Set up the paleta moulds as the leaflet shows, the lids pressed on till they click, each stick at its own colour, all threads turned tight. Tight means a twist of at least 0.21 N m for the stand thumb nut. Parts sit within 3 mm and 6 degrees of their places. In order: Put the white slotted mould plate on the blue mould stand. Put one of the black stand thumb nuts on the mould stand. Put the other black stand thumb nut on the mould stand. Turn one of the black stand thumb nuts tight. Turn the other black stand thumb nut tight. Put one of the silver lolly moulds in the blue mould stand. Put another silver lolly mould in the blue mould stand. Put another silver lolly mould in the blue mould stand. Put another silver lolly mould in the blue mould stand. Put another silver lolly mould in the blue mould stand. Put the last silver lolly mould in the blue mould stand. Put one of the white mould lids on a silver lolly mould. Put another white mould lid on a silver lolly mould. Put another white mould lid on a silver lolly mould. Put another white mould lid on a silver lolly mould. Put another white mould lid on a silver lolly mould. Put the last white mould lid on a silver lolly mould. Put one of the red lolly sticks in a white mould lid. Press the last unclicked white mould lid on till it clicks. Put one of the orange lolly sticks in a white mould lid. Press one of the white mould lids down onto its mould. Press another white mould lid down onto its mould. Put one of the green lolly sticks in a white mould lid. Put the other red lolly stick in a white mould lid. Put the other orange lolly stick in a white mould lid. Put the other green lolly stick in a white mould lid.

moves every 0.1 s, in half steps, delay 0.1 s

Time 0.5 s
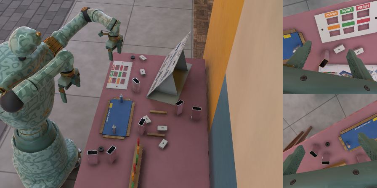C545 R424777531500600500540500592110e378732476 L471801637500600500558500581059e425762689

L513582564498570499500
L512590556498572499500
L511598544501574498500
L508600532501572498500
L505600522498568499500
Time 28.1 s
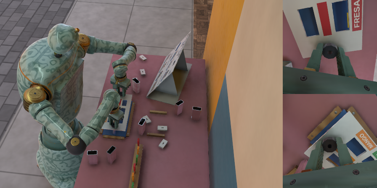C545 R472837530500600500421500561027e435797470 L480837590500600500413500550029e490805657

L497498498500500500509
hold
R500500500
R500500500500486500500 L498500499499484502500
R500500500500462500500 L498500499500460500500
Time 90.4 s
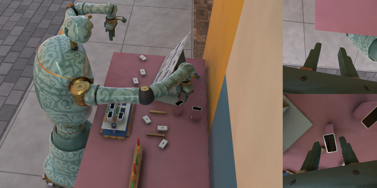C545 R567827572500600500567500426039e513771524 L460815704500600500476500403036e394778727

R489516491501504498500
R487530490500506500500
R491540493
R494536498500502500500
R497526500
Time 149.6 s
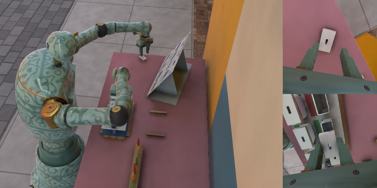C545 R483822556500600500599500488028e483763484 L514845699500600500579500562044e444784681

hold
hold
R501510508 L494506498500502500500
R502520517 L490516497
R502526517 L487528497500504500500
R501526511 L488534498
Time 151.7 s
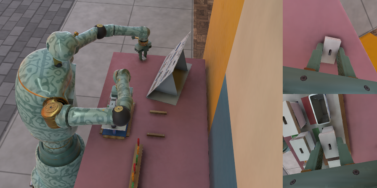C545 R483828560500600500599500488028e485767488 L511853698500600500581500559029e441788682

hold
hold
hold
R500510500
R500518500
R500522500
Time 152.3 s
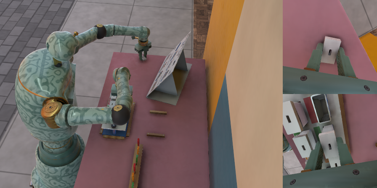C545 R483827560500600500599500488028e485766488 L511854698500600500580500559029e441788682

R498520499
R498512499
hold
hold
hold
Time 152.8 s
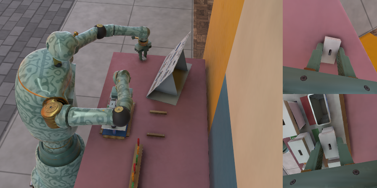C545 R483831560500600500599500488028e485768488 L511854698500600500580500559029e441788682

hold
hold
hold
hold
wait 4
R500500500500500500510
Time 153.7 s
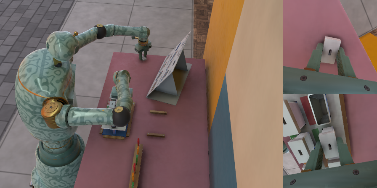C545 R483831560500600500599500488028e485768488 L511854698500600500580500559029e441788682

hold
R499498502 L500496500
R499486502 L500484500
R500466497500500500496 L498466496500504500500
R504442482 L493442477500510500500e484468513
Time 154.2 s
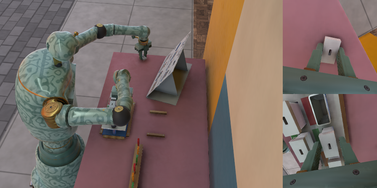C545 R483828560500600500599500488038e485768488 L512851698500600500581500559029e441787682

R509430466500500500493 L489428456500514500500
R520448439 L482440429500516500500
R530478414500498500496 L476464407499516502500
R537500402 L474478395499518502500
R538510397 L475482390499518502500
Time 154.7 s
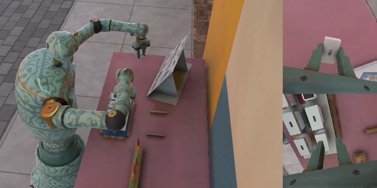C545 R489817544500600501599500489024e480760475 L508837680501600501588499547029e436780687

R535512401 L473484392498518503500
R535514401 L473486392498518503500
R537514399 L473486392499518502500
R537514399 L475484390499518502500e525482484
R536512403498498499500 L475484390499518502500
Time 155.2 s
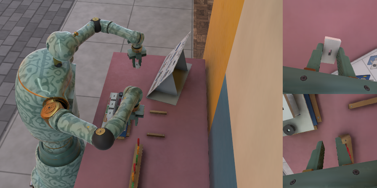C545 R499820516500600501599501489024e469762452 L502833651501600500595499531029e437778686

R534512412 L475484393499516502500
R524508435 L475486393500516500500
R514504460 L475486393500518500500
R508502481 L476484395499518502500
L476484395499518502500
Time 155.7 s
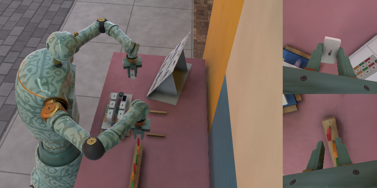C545 R506822498500600501599500490024e461765442 L495829621501600501599499515029e448773678

L475486396500518500500
L475484396498516499500
L476484395497516500500
L476486395499518502500
L478486399500518500500
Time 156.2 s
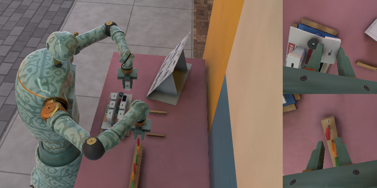C545 R506823498500600500599500490024e460765442 L489825591500600500600500499029e462768661

L479486407498516499500
L483490431498512499500
L490492459
L495496481497502500500
hold
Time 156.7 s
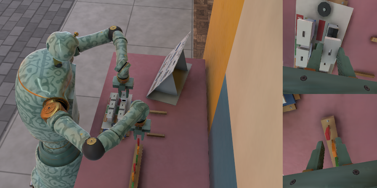C545 R506823498500600500599500490024e461765442 L485822572500600500599500488029e470764643

L499500502500500500500
L499498502
R497502500 L500500503
R496512505500502500500 L501508511
R497522510 L502516520
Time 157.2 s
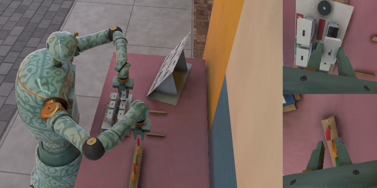C545 R506823498500600500599500489024e460765442 L485822572500600500599500488029e470765643

R497534510500502500500 L501522521500502500500
R496542505 L500526516
R497540500 L499528507
R498530499 L499528502
R500516500 L499524502
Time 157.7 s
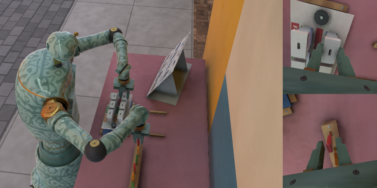C545 R506833500500600500599500488024e462769443 L486829576500600500599500487029e469770646

L497524500
L499524502
R500500500500500500476
hold
hold
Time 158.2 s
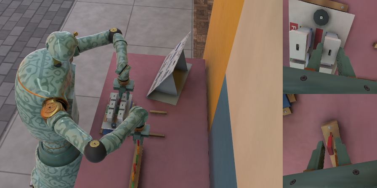C545 R505834500500600500599500488009e462770443 L486830576501600500599499487028e469771647

hold
L499520502
L499508502
L499492502
R497498500 L499476502
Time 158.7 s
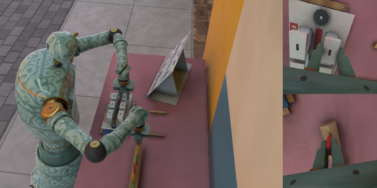C545 R506834500501600500599499488008e462770442 L486830576500600500599500487028e469771647

L497466500
L497476500
hold
hold
hold
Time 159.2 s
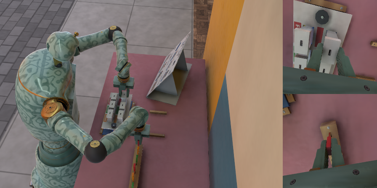C545 R506834500501600500599499488008e462770442 L486825576500600500599500487028e469767646

hold
hold
L497498500
L496498502
hold
L497500500
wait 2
L497508500
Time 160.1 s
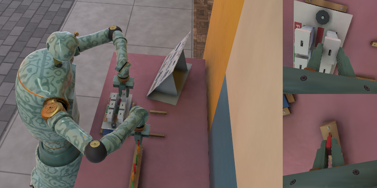C545 R506834500501600500599499488008e462770442 L485825576500600500599500487028e469767647

L497518500
L497522500
L497520500
L497512500
hold
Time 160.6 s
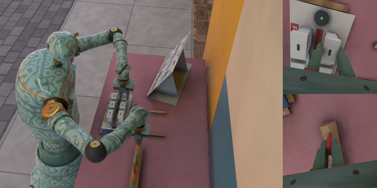C545 R506834500501600500599499488008e462770442 L485830576501600500599499487028e469770647

hold
L497500500500500500510
hold
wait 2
L499492502
L499480502
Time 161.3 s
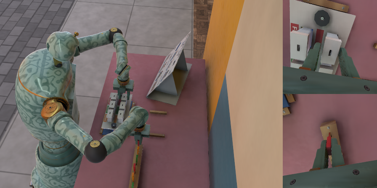C545 R506834500501600500599499488008e462770442 L485830576501600500599499487038e469770647

L492468501
L480458502e493474505
L462462503502498501503e492472507
L442480505
L441494507
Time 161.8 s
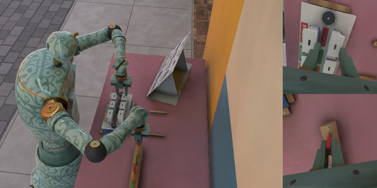C545 R506834500501600500599499488008e462770442 L481822576500600500599500488041e468764648

L455500505
L472500503500498500500
L486498502
hold
hold
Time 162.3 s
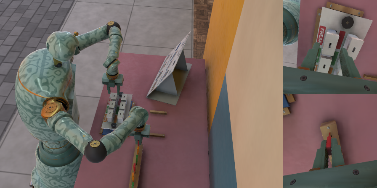C545 R506834500501600500599499488008e462770442 L471821577501600500599499489041e466761650

hold
L500516497500502500500
L502532494
L501538496499502502500
L498534499
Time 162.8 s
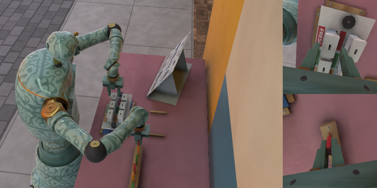C545 R506834500501600500599499488008e462770442 L471826577500600500599500488041e467764649

L499520502
hold
hold
L498498499501500498460
hold
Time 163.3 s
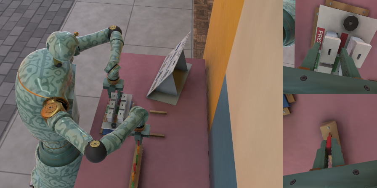C545 R506834500501600500599499488008e462770442 L471830577500600500599500487039e468768649

L497500500500500500500
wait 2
L500506500
L500514500
L497520500
L497526500
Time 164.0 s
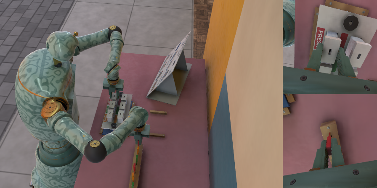C545 R506834500501600500599499488008e462770442 L471830577500600500599500487028e468768649

hold
L498522499
L498510499
L497494500
L497478500
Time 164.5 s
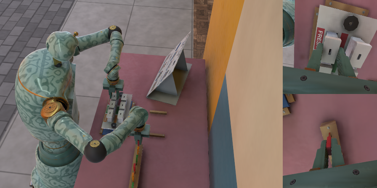C545 R506834500501600500599499488008e462770442 L471830577500600500599500487028e468768648

L498466499
L500476500
hold
hold
L497498500
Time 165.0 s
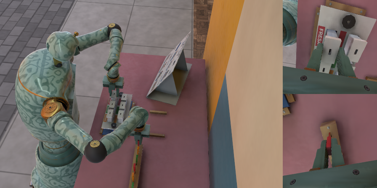C545 R506834500501600500599499488008e462770442 L471825577500600500599500487028e467764649

L497500500
L497508500
L499516502
L499520502e503524502
L499520502
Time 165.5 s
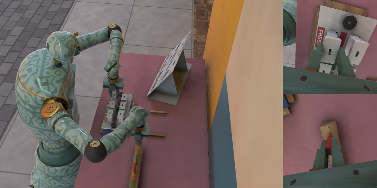C545 R506834500501600500599499488008e462770442 L471828577500600500599500487028e468765649

L499512502
hold
L497500500
hold
L497500500500500500510
hold
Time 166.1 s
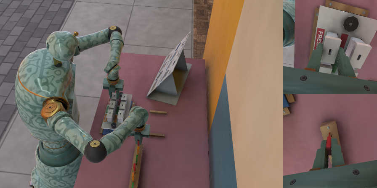C545 R506834500501600500599499488008e462770442 L471830577500600500599500487028e468769649

hold
hold
R497496500 L500498500
R497486500 L500484500
R497468500 L498466503
R496446502 L496442515
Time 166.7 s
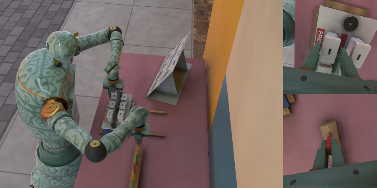C545 R506833500500600500599500488008e462770442 L471829577500600500599500487038e468768649

R496428502 L498426532
R493412509 L496442563
R488408521 L495468590
R481418546 L496488604
R469436568 L495498609
